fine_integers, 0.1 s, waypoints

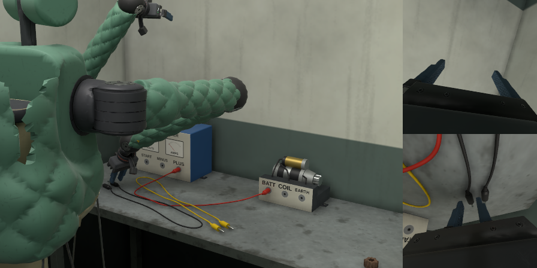R 781 136 36, 23 46 -86, -89 45 0, 30. L 848 -17 673, 95 -2 -32, 2 100 0, 110. Base. Camera -1237 -912 867, 91 31 -28, 32 -95 0
78079,13627,3645,-13924,22630,3789,2954,84782,-1749,67341,183,18931,-123,11000,0,0,0

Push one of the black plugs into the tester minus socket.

78525,14418,2091,-13935,22573,3821,2954,84728,-1658,67376,187,18926,-120,11000,-21,-26,0
